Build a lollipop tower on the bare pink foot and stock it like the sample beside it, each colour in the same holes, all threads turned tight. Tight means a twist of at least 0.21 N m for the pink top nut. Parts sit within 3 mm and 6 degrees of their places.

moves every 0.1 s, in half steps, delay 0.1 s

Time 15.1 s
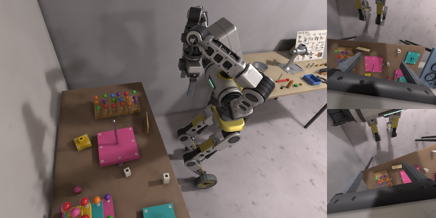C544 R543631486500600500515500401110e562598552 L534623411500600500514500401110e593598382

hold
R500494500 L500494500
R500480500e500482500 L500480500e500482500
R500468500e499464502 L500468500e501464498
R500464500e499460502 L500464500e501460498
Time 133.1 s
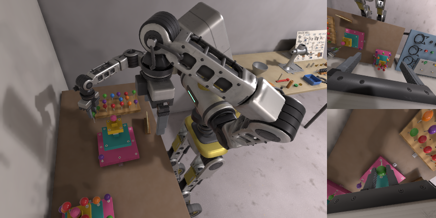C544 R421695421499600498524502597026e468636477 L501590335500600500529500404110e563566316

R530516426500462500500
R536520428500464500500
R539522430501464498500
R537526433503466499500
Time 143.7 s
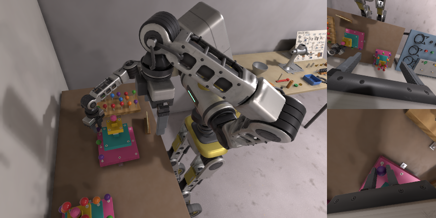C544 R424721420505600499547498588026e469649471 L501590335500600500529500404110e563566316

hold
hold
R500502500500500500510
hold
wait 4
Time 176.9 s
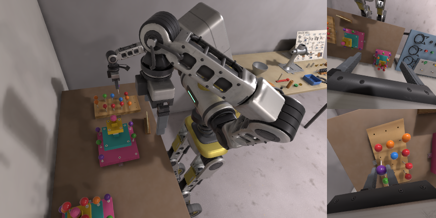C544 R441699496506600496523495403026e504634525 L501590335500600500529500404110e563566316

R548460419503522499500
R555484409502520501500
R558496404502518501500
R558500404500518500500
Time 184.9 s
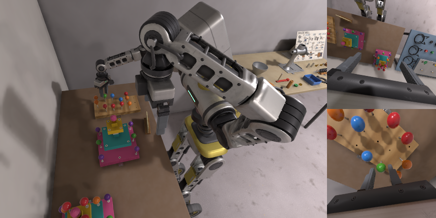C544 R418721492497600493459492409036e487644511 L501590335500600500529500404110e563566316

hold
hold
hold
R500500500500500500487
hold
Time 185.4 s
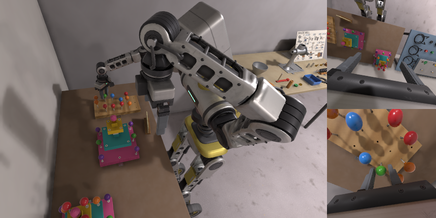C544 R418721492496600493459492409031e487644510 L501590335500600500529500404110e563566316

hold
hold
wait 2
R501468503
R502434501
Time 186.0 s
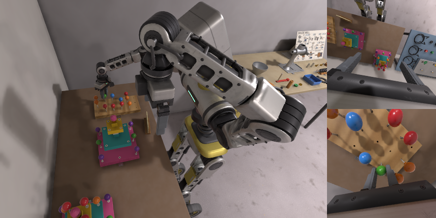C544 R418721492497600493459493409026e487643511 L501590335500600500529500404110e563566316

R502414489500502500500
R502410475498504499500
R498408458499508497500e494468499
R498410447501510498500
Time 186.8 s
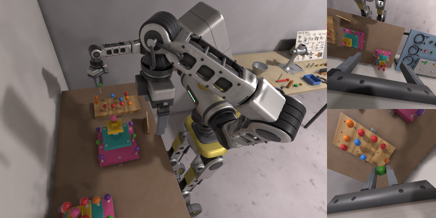C544 R418682476497600494450493414026e484631509 L501590335500600500529500404110e563566316

R497410441501510498500
R497410441499510497500e474462462
R502414437498512499500
R510420431501512498500
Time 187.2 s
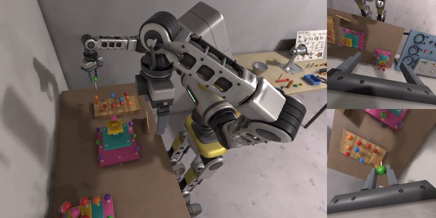C544 R417662463498600495443494418026e478624501 L501590335500600500529500404110e563565316

R522436419501512498500
R532452411501512498500
R543474409501512498500e485480464
R551488407500510500500e490472470
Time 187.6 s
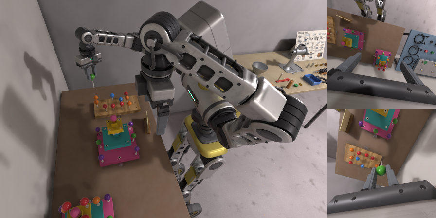C544 R424649443498600496435496425026e473619492 L501590335500600500529500404110e563566316

R556496407500510500500e490480470
R556498407501510498500e487486461
R556502407501510498500
R556502407501512498500
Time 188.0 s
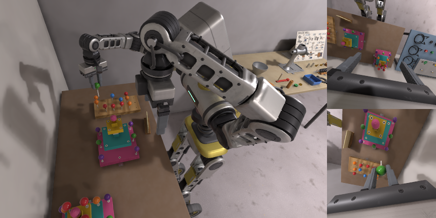C544 R435648425498600497430497429026e471615484 L501590335500600500529500404110e563566316

R556500407498512499500
R556500407498510499500
R556500407501510498500
R556506407501512498500e494486427
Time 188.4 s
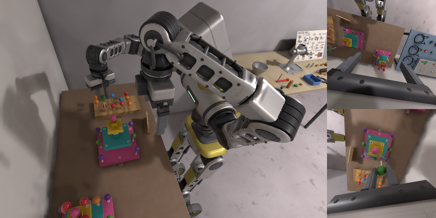C544 R447648404498600497424497435026e468614470 L501590335500600500529500404110e563566316

R552522412500512500500
R546544423500512500500
R532572445501514498500
R520594468501514498500
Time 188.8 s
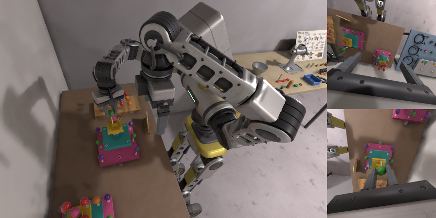C544 R458655386499600499418498442026e467616457 L501590335500600500529500404110e563566316

R510604485498512499500
R502606497498510499500e494546501
R499608502501510498500e496554502
R499608502500510500500e499564502
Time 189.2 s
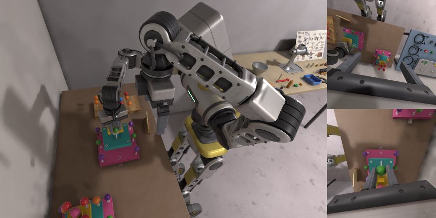C544 R460678384500600499413499450026e465627456 L501590335500600500529500404110e563566316

R500606500500510500500e501560498
R500602500500508500500
R500584500500506500500
R500562500
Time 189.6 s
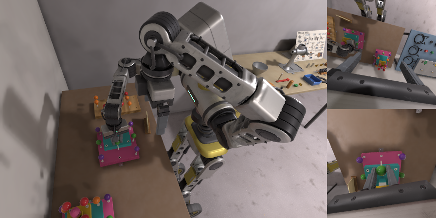C544 R460703384500600500410500456026e466639455 L501590335500600500529500404110e563566316

R500534500
hold
hold
hold
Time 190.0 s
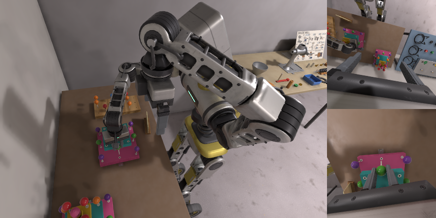C544 R460707384500600500410500457026e466642455 L501590335500600500529500404110e563566316

hold
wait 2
R499520502
R498538503
R499540502
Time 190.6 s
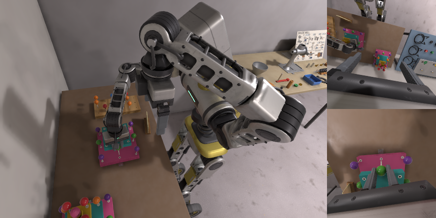C544 R459712384500600500410500457026e467644455 L501590335500600500529500404110e563566316

R500532500
R500526500
R500520500
R500518500503500502500
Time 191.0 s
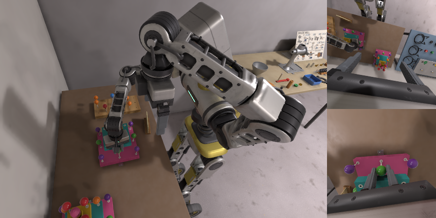C544 R459717384500600500410500457026e468647454 L501590335500600500529500404110e563566316

R501514498505500503500e501498484
R501512498507500504500
R501508498507500504500
R502508497507500504500
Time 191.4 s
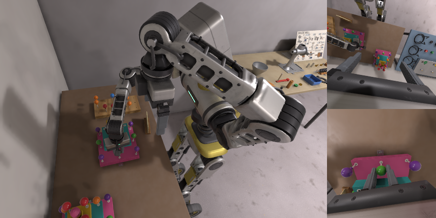C544 R460720383497600505410499457026e468647451 L501590335500600500529500404110e563566316

R501506498507500504500
R501504498
hold
hold
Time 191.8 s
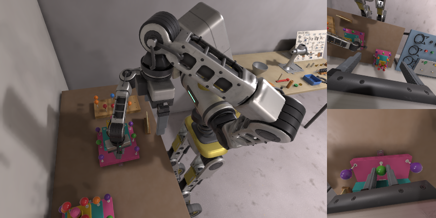C544 R460721383496600507410499457026e468647448 L501590335500600500529500404110e563566316

R500500500500500500510
hold
hold
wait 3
R502464501
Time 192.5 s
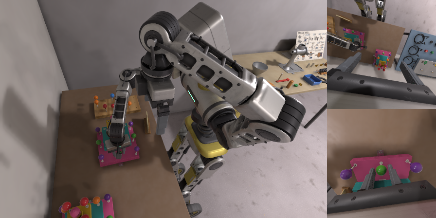C544 R460721383496600507410499457036e468647448 L501590335500600500529500404110e563566316

R502428504
R509406515500496500500
R520402529501490498500e488444538
R525400539501488498500e491442541
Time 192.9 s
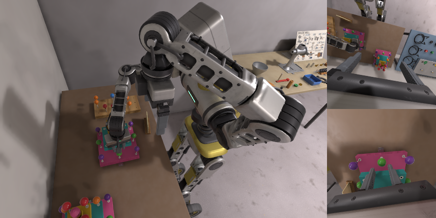C544 R461705385495600507411499455036e466638454 L501590335500600500529500404110e563566316

R527400543501488498500e495446546
R529400544501486498500e500448545
R530402542501486498500
R529402544501488498500
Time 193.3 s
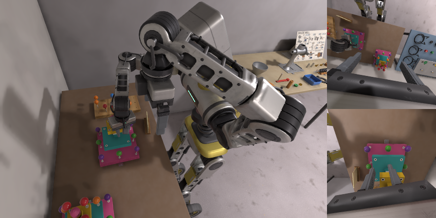C544 R468681396495600506417499445036e465626464 L501590335500600500529500404110e563566316

R530404547501486498500
R527412559500486500500e515442554
R524422574501486498500e524440571
R519442590501484498500e529466586
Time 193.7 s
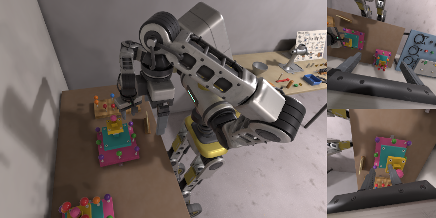C544 R474661409494600506423499437036e469615477 L501590335500600500529500404110e563566316

R513464600501484498500e534490599
R508482609501486498500
R504496611501486498500
R503506613501486498500
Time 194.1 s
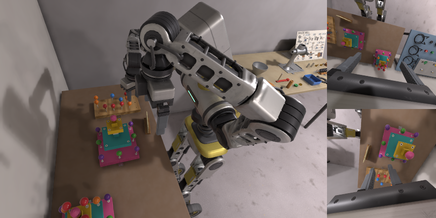C544 R476656428494600505429499429036e478615499 L501590335500600500529500404110e563566316

R499516610501486498500
R493534602501486498500
R488556591501486498500
R481574575502486501500
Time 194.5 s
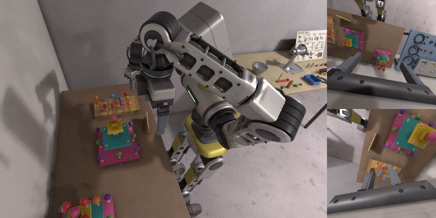C544 R475662451494600504437500422036e495624520 L501590335500600500529500404110e563566316

R476588561502486501500
R474596550500486500500
R473598547500486500500
R473598547500488500500
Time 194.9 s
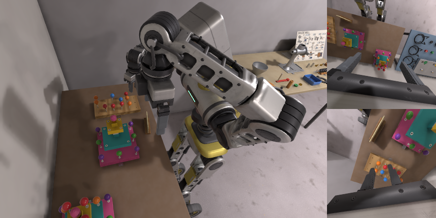C544 R470681464494600504446500416036e507630527 L501590335500600500529500404110e563566316

R474596545500488500500
R473596542502488501500
R475596541501488503500
R482586529499492502500
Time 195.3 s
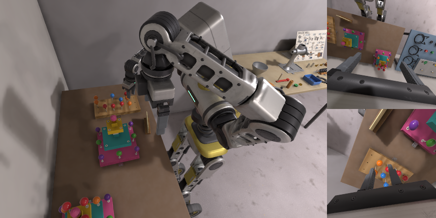C544 R464703474494600504454501411036e510632528 L501590335500600500529500404110e563566316

R488574516500496500500
R492564505
R496554502
R499530502
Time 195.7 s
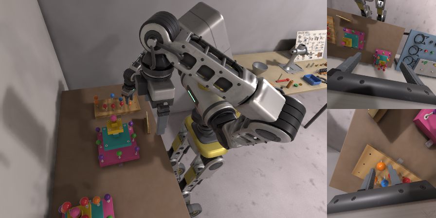C544 R462719477494600504457501410036e506635526 L501590335500600500529500404110e563566316

R500510500
hold
hold
R500498500500500500487
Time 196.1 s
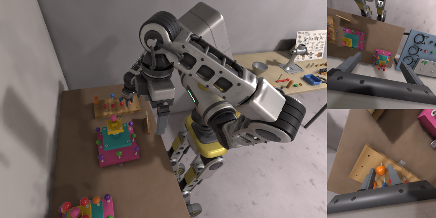C544 R462721477493600504457501410036e506635526 L501590335500600500529500404110e563566316

hold
hold
hold
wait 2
R501470498
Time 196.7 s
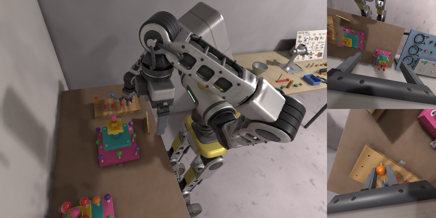C544 R462721477493600504457501410026e506635526 L501590335500600500529500404110e563566316

R503440495500498500500
R507428478500496500500
R509430456498494499500
R507438432499492497500
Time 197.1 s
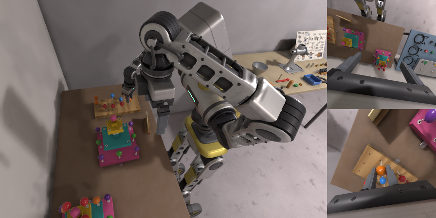C544 R463707473493600503459500409026e508633527 L501590335500600500529500404110e563566316

R508448415500490496500e441498470
R510454409500488496500
R508458408499486497500
R510462405499486497500
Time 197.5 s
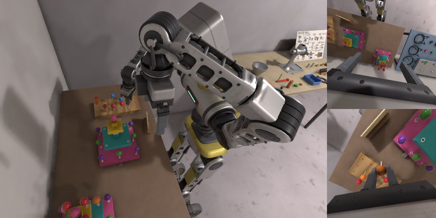C544 R465696453495600503468501405026e494633518 L501590335500600500529500404110e563566316

R508466404499488497500
R509470402499488497500
R509472402497488498500e437488420
R510472400497488498500
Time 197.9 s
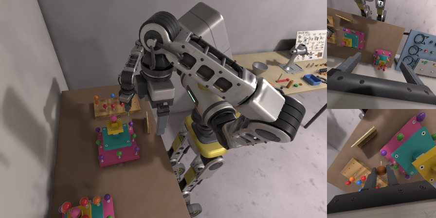C544 R467689429497600501478501402026e479632502 L501590335500600500529500404110e563566316

R510474400499488497500
R510474400499488497500
R508474401497488498500
R509476402497488498500
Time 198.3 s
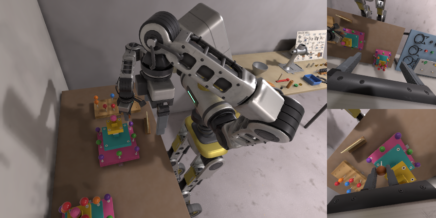C544 R469683407499600500487500401026e469630482 L501590335500600500529500404110e563566316

R510482409498488499500
R506508438498492499500
R502532471498496499500
R500530493
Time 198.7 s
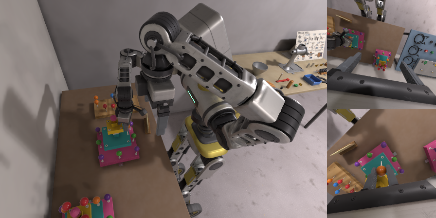C544 R471685396500600500492500400026e466631468 L501590335500600500529500404110e563566316

hold
hold
hold
R500500500
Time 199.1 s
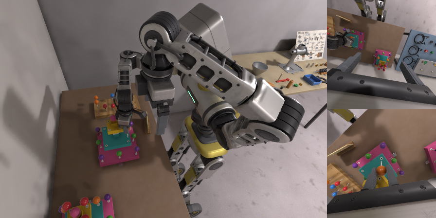C544 R471686396500600500492500400026e466632468 L501590335500600500529500404110e563566316

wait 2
R501522498
R501542498e500514496
R502542501
R500532500
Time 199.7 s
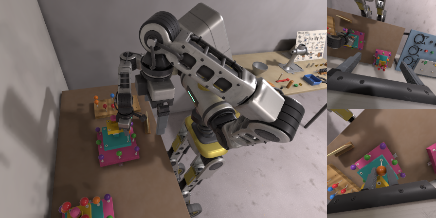C544 R471693396500600500492500400026e466634468 L501590335500600500529500404110e563566316

R500528500
R500524500
R500518500500500496500
R497514501501500491500
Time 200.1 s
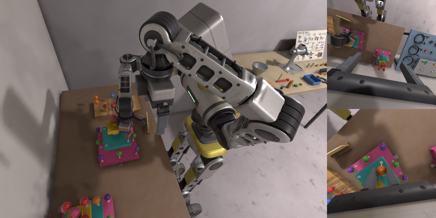C544 R471698396502600500492500400026e466637468 L501590335500600500529500404110e563566316

R496512500501500491500
R498510499500500493500
R498504499500500496500
hold
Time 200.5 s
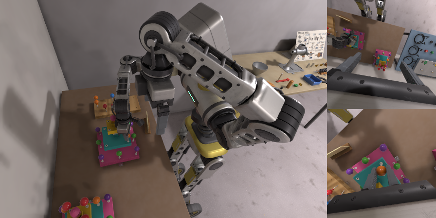C544 R470700396507600500492501400026e466639467 L501590335500600500529500404110e563566316

hold
hold
R500502500500500500510
hold
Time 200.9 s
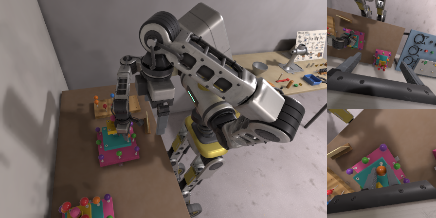C544 R470700396507600501492501400036e466639467 L501590335500600500529500404110e563566316

hold
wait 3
R502466501
R502436508500496500500
R505444541498486499500
